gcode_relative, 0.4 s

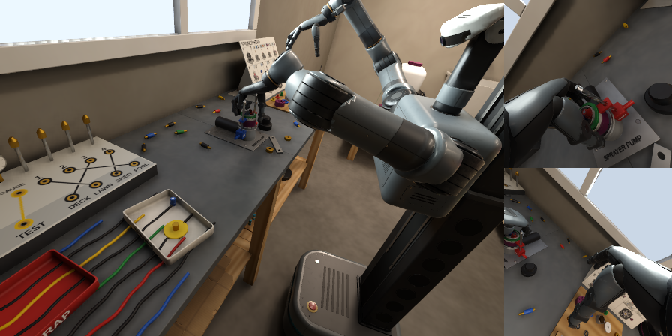R 479 -355 295, 0 0 -100, 100 0 0, 96, tips 17 -13 122, 29 106 123, 6 107 125, -18 107 121. L 590 -76 92, 2 13 -99, -99 15 0, 74, tips 17 0 124, 28 -91 125, 6 -90 125, -13 -40 67. Base. Camera 365 735 442, 18 -80 -57, -94 -30 13

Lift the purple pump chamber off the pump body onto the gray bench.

T2 G91 G1 X0.1 Y-0.2 Z-7.2 A0.0 B0.0 C0.0 S64.9
T2 M100 (thumb) 0.0 -2.5 0.1
T2 M100 (index) -0.5 5.6 -0.1
T2 M100 (middle) 0.0 5.8 0.0
